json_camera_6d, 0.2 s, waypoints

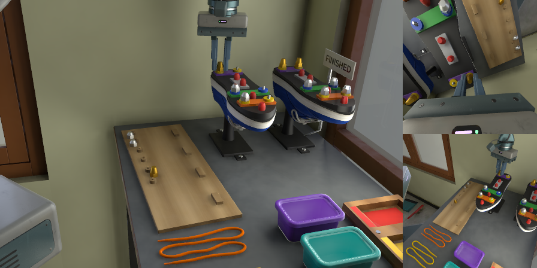R 45 -165 961, -3 90 45, -100 -4 1, 15. Base. Camera 1229, 3 -90 -44
{"arm": {"position": [0.045, -0.165, 0.961], "rotation": [-0.027, 0.444, -0.895, -0.999, -0.038, 0.011], "gripper": 0.015}, "base": [0.000, 0.000, 0.000]}

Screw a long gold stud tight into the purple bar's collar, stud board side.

{"arm": {"position": [0.044, -0.166, 0.961], "rotation": [-0.095, 0.441, -0.893, -0.995, -0.069, 0.072], "gripper": 0.000}, "base": [0.000, 0.000, 0.000]}
